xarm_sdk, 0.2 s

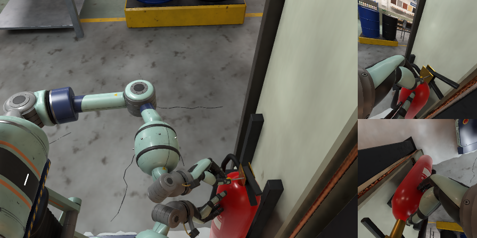R 645 25 1036, 85 52 -5, -4 -2 -100, 88, tips 15 -4 124, 21 98 125, 3 99 125, -12 99 122. L 649 34 1153, 76 -15 -63, -19 -98 0, 0, tips 24 -47 122, 18 -46 122, 6 -45 63, -10 -43 56. Camera 515 -394 1934, 1 65 -76, 100 -3 -2
right.set_servo_cartesian([645.0, 25.2, 1036.2, -92.7, 0.3, -58.8])
right.set_gripper_position(776)
right.move_thumb(15.0, -4.4, 124.3)
right.move_index(21.1, 97.8, 125.2)
right.move_middle(3.4, 98.8, 124.9)
right.move_ring(-12.4, 99.0, 121.6)
left.set_servo_cartesian([648.7, 33.6, 1152.8, -179.8, -50.9, -11.2])
left.set_gripper_position(0)
left.move_thumb(24.5, -47.4, 121.8)
left.move_index(17.7, -46.2, 122.1)
left.move_middle(6.3, -45.2, 62.9)
left.move_ring(-9.9, -42.9, 55.8)

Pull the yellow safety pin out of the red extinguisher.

right.set_servo_cartesian([647.9, 26.2, 1037.9, -91.5, -0.3, -59.2])
right.set_gripper_position(798)
right.move_thumb(15.0, -4.4, 124.5)
right.move_index(21.0, 98.0, 125.2)
right.move_middle(6.4, 102.8, 125.9)
left.set_servo_cartesian([643.4, 36.7, 1163.0, -180.0, -51.7, -10.7])
left.move_thumb(23.5, -51.8, 119.9)
left.move_index(18.7, -42.7, 120.1)
left.move_middle(6.3, -45.2, 62.8)
left.move_ring(-9.9, -41.4, 56.0)
